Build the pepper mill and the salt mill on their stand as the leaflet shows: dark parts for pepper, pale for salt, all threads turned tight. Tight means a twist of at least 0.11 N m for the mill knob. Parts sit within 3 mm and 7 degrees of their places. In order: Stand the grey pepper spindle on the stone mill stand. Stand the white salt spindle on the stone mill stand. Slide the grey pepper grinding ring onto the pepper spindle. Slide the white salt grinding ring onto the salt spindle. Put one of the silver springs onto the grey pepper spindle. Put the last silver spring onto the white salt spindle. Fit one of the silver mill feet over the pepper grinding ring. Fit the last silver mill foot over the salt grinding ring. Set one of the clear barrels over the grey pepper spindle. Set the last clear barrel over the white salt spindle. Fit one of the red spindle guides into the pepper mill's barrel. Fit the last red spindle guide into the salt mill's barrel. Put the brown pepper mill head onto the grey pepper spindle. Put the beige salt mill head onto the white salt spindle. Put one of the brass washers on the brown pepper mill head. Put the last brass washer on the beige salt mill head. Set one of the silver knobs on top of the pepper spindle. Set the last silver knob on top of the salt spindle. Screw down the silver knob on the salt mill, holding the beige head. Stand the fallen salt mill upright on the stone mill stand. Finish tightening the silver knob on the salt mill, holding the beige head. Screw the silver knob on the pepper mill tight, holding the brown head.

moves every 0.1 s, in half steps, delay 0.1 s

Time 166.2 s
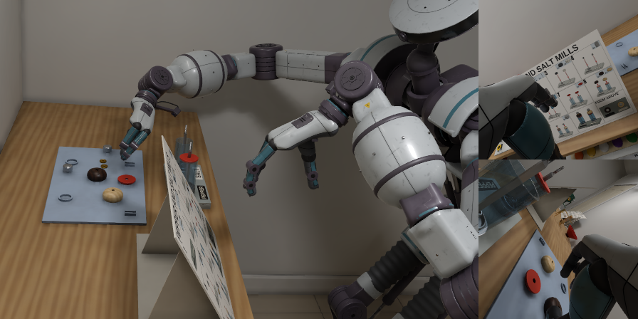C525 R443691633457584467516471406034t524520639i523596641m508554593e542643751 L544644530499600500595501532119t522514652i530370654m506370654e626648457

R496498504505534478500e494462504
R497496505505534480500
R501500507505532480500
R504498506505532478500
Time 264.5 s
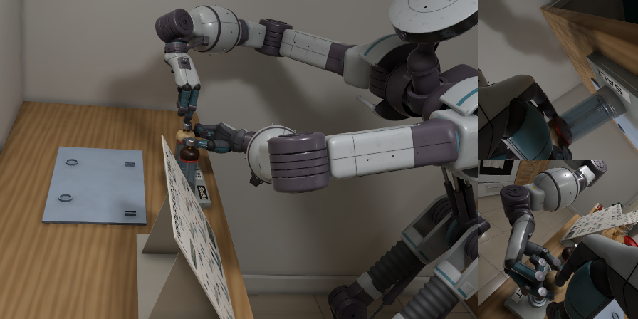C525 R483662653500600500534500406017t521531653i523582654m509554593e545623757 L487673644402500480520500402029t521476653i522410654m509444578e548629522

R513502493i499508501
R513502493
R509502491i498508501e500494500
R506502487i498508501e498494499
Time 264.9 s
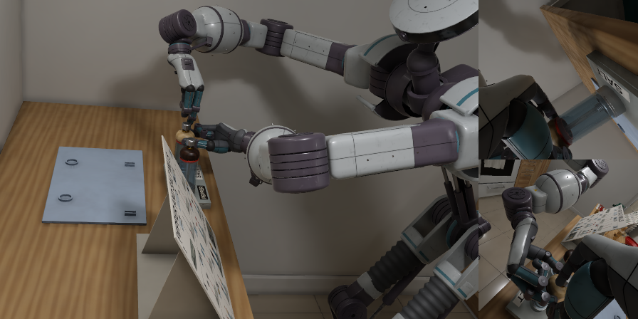C525 R485662652500600500535500406018t521531653i523584654m509554593e545623758 L487673644402499480520500402029t521476653i522410654m509444578e548629522

R503502486i498508501
R504502484
R503500486
R503500486
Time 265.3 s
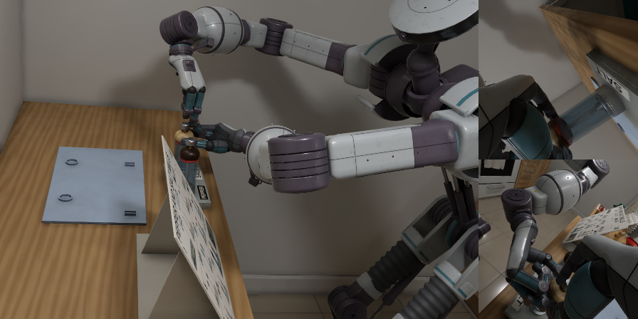C525 R486663650500600500535500406019t521531653i522587655m509554593e545622757 L486673643402499480520500402029t522476653i522410654m509444578e548629522

R498500486500500500500
R494500486i499502500
R491500487i499500500
R492500489i500498500
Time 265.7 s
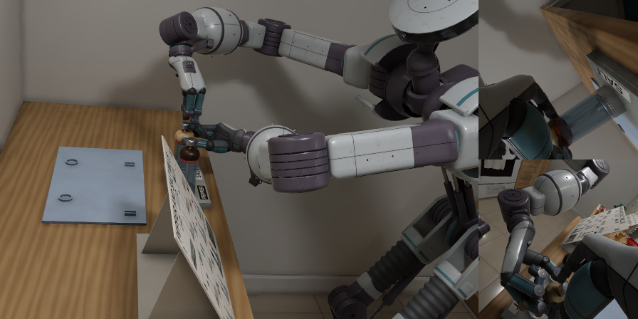C525 R486663648500600500535500406022t521531653i522592656m509554593e543623756 L486673644402500480520500402029t521476653i522409654m509444578e548629522

R492500489i500496499
R491500491i500495499
R488500492i500494499
R487500495 Lt504467492i505533491
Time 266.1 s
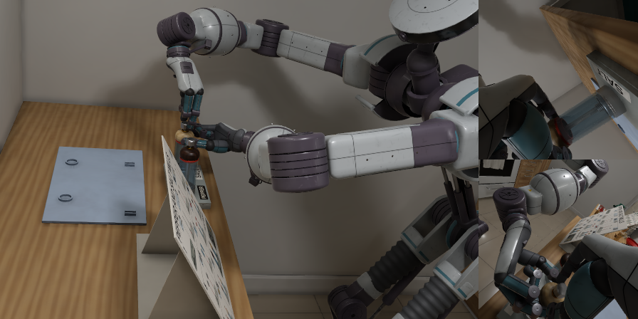C525 R485663646500600500535500406021t521531653i522590655m509554593e542623754 L486673644402500480520500402029t521476653i522409654m509444578e548629522

R486498497i500494499
R485498499i500493499
R485500499i501492499
R486500502i501492499
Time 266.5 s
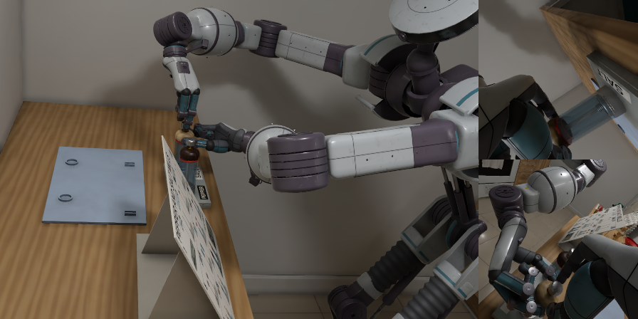C525 R482663645500600500535500406020t521531653i522589655m509554593e540623753 L487673644402500480520500402028t521475653i522408655m509444578e548629523

R487500507i501492499
R488500510i501492499
R488500510i501492499
R489500508
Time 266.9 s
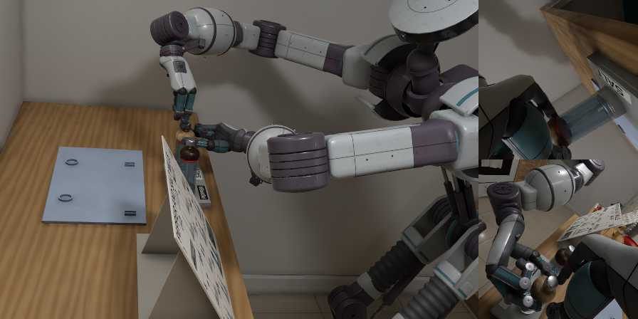C525 R480663646500600500535500406020t521531653i522587655m509554593e539624752 L487673644402500481519500402028t521475653i522408655m509444578e548629523

R491500509i501492499
R495500511
R498500513
R500500513
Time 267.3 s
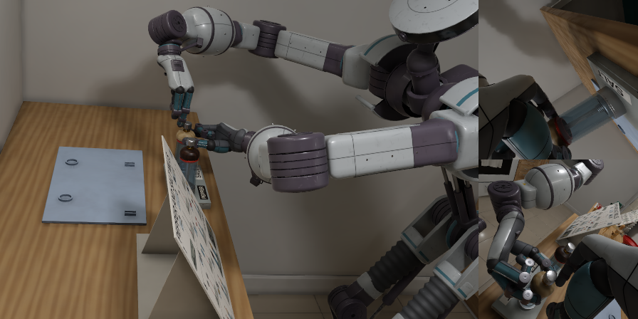C525 R478663647500600500535500406017t521531653i523582655m509554593e539624752 L487673644402500481519500402028t521475653i522408655m509444578e548629523

R500502513i500498499
R500502513i500500499
R503502513i499502500
R507502513i499503500
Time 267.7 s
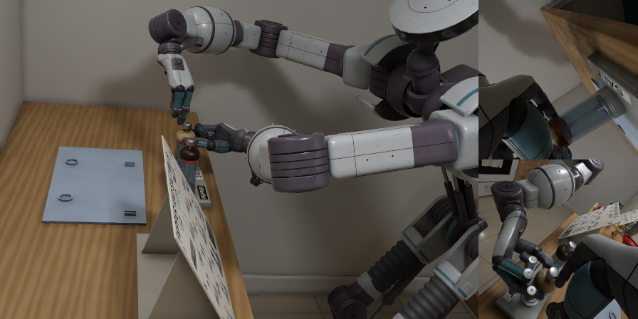C525 R478662650500600500534500406016t521531653i523580654m509554593e541624753 L487673644402500480520500402029t521475653i522408655m509444578e548629523

R511502510i499504501
R511502510i499504501
R510502507i499505501e509492509
R510504507i499505501
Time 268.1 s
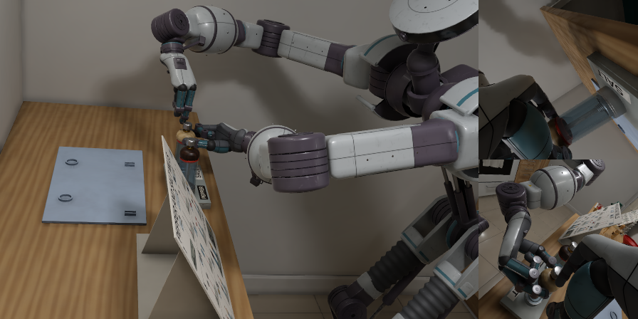C525 R480662652500600500534500406017t521531653i523582654m509554593e542624755 L487673644402500480520500402029t521475653i522409655m509444578e548629522

R512504504i499506501
R513504500
R514502498i499506500
R513502497
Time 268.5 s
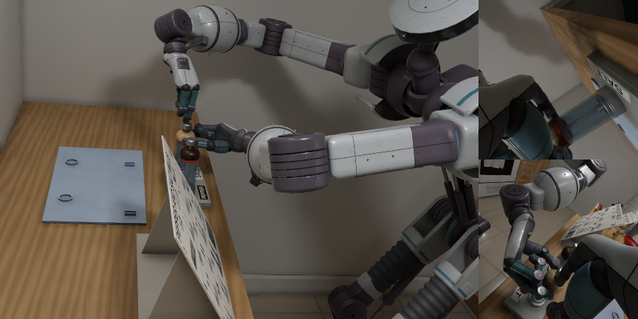C525 R482662653500600500535500406017t521531653i523582654m509554593e544622757 L487673644402500480520500402029t522476653i522410655m509444578e548629522

R513502496i499507501
R513502493
R509502491i498507501
R508502488i498507501
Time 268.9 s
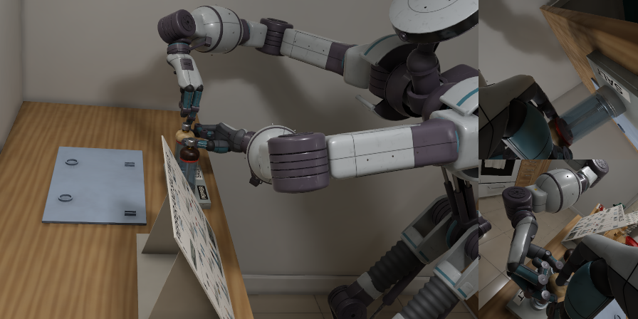C525 R484662653500600500535500406018t521531653i523584654m509554593e545622758 L487673644402499480520500402029t522476654i522410655m509444578e548629522

R506502487
R507502486i498508501 L501502503
R506502487i499507501
R503502486
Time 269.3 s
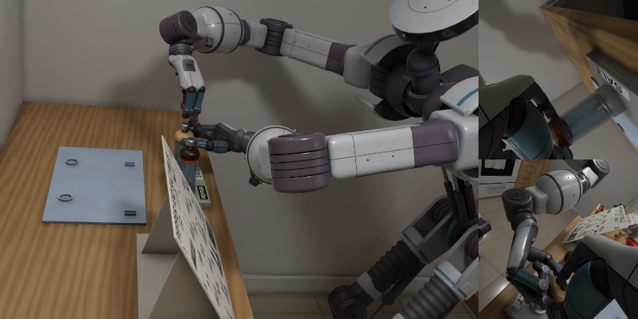C525 R486663651500600500535500406018t521531653i522585655m509554593e545623757 L486673643402499480520500402029t522477654i522410655m509444578e548629522

R498502486
R496502485i499503500
R496500487i499501500
R496500487i499499500
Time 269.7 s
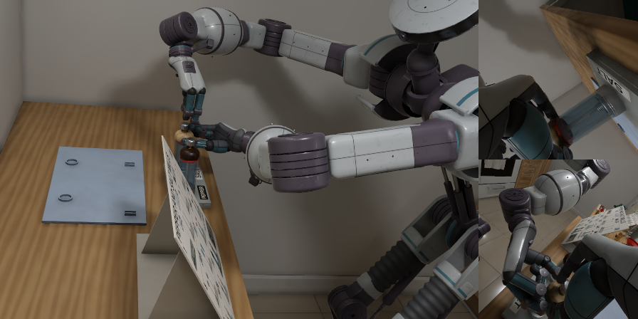C525 R486663648500600500535500406021t521531653i522590655m509554593e544623756 L486673644402500480520500402029t522476654i522410655m509444578e548629522

R495500488i499498500
R492500489i499497499
R488500492i500496499
R486500493i500495499
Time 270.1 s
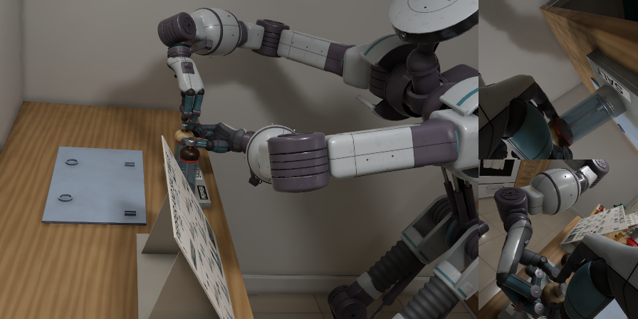C525 R485663646500600500535500406021t521531653i522590655m509554593e542623755 L486673644402500480520500402029t522476654i522410655m509444578e548629522

R487500495i500495499
R487498495i500494499
R487498498i500493499
R486500502i500492499
